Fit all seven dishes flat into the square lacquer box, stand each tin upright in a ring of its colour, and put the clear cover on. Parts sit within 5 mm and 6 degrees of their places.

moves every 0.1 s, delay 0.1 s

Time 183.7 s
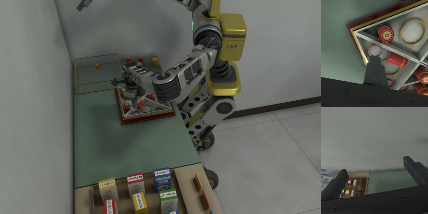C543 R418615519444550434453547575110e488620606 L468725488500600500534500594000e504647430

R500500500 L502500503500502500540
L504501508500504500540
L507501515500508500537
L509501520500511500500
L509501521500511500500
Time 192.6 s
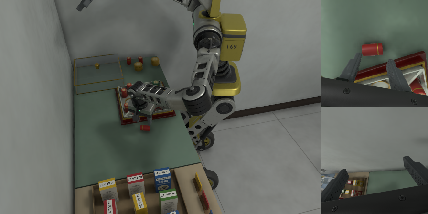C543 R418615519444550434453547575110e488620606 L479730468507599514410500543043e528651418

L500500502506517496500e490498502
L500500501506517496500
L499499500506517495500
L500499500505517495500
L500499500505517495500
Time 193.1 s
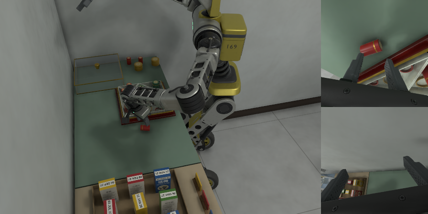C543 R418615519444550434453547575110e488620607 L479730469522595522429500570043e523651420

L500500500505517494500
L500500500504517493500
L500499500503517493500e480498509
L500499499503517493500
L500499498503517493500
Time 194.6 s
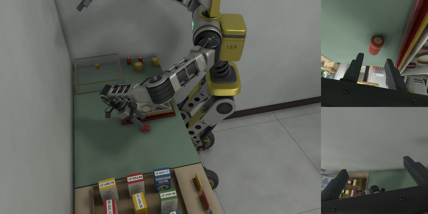C543 R418615519444550434453547575110e488620606 L478729467564577496507500600043e498654435

L500501500500500500500
L500500500
L500501500
L500509499e498501502
L500518498500499500500e495504505
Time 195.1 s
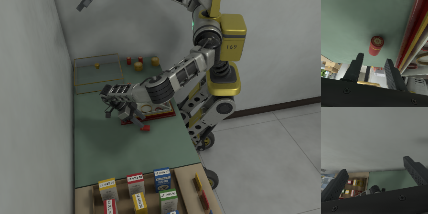C543 R418615519444550434453547575110e488620606 L479729467564577495508500600043e498654435

L499520499
L500519500
L500512500500500500500
L500506500
hold
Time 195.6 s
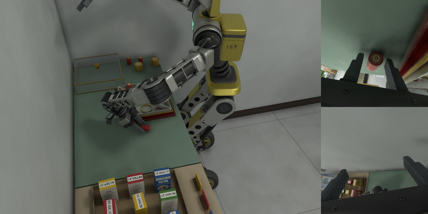C543 R418615519444550434453547575110e488620607 L479738466564576496507500600043e496658438

hold
L500500500500500500460
L499500500500500500460
L500500500500500500460
hold
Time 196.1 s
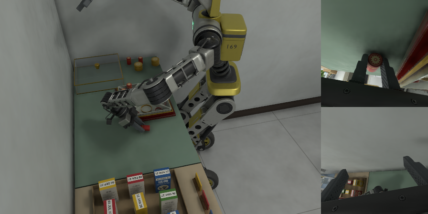C543 R418615519444550434453547575110e488620607 L478739467564576496507500600026e496658438

hold
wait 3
L500492500
L499483501
L498472502500498502500
L499463504500497504500
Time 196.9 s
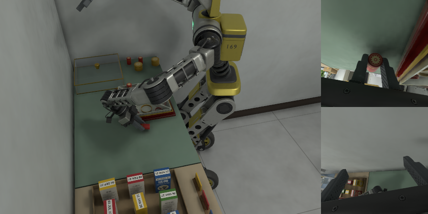C543 R418615519444550434453547575110e488620607 L478735467564577496507500600025e496656437

L497464507500494508500
L496472510500491510500e515484486
L495484512500489512500
L496494512499488513500
L496500512498488514500
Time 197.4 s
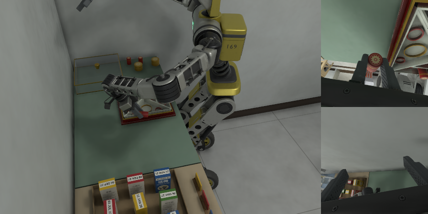C543 R418615519444550434453547575110e488620607 L476719472548588504491500600025e506648428

L495501512498489514500
L496501511498489513500
L497501510497489513500
L498501510496489514500
L498501510495488513500
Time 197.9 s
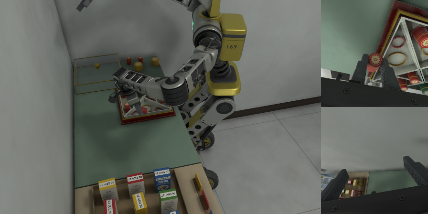C543 R418615519444550434453547575110e488620607 L475719477525596507471500596025e511647425

L499501509494488513500
L501501509494489512500
L503500509494489512500
L503500508493489512500
L504500508492488512500e490497506
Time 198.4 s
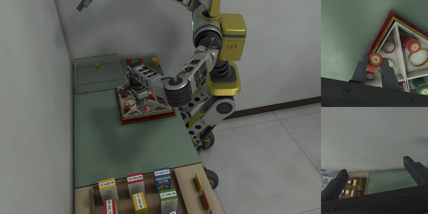C543 R418615519444550434453547575110e488620607 L475720483497600498449500586025e512647425

L505500508492488511500e485496509
L506499507492489511500
L508499507491489510500
L510499507490488510500
L510499507490488510500
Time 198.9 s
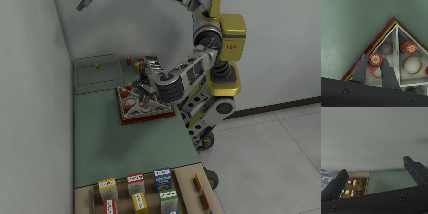C543 R418615519444550434453546575110e488620606 L478719487480596481433501575025e505647429

L511499506490488509500
L513498506489488508500
L514498506489489508500
L514498506489489508500e470505543
L516498506488488507500e471502549
